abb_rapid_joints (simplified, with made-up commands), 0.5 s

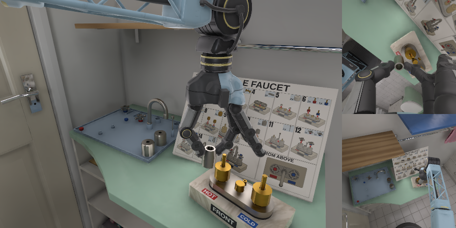R joints 2 13 -22 87 4 82 21, 625 -214 988, -1 -1 -100, 69 -72 0, 20, tips 0 -23 176, 30 107 171, 0 21 178, -30 105 172. Torso joints 171. Camera 249 -393 1250, 72 56 -40, 61 -79 -1
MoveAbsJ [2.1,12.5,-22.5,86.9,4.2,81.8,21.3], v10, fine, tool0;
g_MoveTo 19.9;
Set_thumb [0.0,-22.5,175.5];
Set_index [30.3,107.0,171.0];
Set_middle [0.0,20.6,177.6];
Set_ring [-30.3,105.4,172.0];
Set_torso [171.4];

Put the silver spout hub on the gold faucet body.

MoveAbsJ [9.1,17.8,-21.4,82.3,6.1,80.8,-2.1], v150, fine, tool0;
g_MoveTo 5.3;
Set_thumb [0.0,-10.0,170.6];
Set_index [30.3,108.7,170.1];
Set_middle [0.0,0.5,169.6];
Set_ring [-30.3,108.7,169.7];
